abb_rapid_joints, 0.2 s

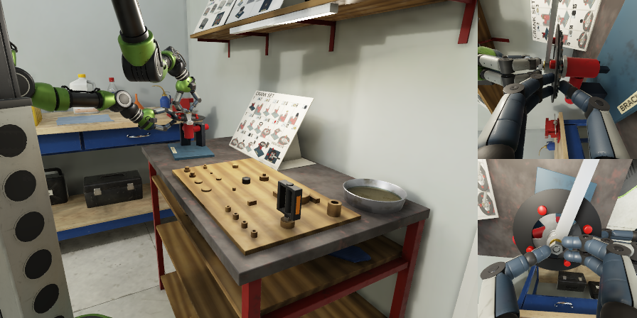R joints -18 28 73 -33 -75 -127, 668 -92 1033, 1 -1 -100, -83 56 -2, 16, tips 0 -18 129, 12 14 130, -12 16 131. L joints -20 3 81 18 -41 -25, 623 -43 1005, 80 -59 -9, -7 5 -100, 4, tips 0 9 145, 12 -11 146, -12 -12 146. Torso joints 802. Base. Camera -504 -705 1223, 91 29 -30, 31 -95 1
T_ROB_R: MoveAbsJ [-18.1,27.8,72.9,-32.6,-75.4,-126.6], vmax, fine, tool0;
T_ROB_R: g_MoveTo 15.7;
T_ROB_R: Set_thumb [0.0,-17.6,129.1];
T_ROB_R: Set_index [11.5,14.4,130.1];
T_ROB_R: Set_middle [-11.5,15.9,130.7];
T_ROB_L: MoveAbsJ [-20.2,2.6,81.0,17.6,-40.9,-25.4], vmax, fine, tool0;
T_ROB_L: g_MoveTo 3.7;
T_ROB_L: Set_thumb [0.0,9.2,145.0];
T_ROB_L: Set_index [11.5,-11.4,146.3];
T_ROB_L: Set_middle [-11.5,-11.7,146.1];
Set_torso [802.3];
Set_base [0.0,0.0,0.0];

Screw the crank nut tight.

T_ROB_R: MoveAbsJ [-14.7,23.6,79.3,-13.8,-63.4,-159.7], vmax, fine, tool0;
T_ROB_R: g_MoveTo 16.6;
T_ROB_R: Set_thumb [0.0,-17.3,129.2];
T_ROB_R: Set_index [11.5,15.3,130.4];
T_ROB_R: Set_middle [-11.5,16.6,130.7];
T_ROB_L: MoveAbsJ [-20.2,2.6,80.9,17.6,-40.9,-25.3], vmax, fine, tool0;
T_ROB_L: g_MoveTo 0.0;
T_ROB_L: Set_thumb [0.0,-1.0,140.3];
T_ROB_L: Set_index [11.5,-2.6,143.2];
T_ROB_L: Set_middle [-11.5,-3.9,142.9];
Set_base [-0.1,-0.1,0.0];
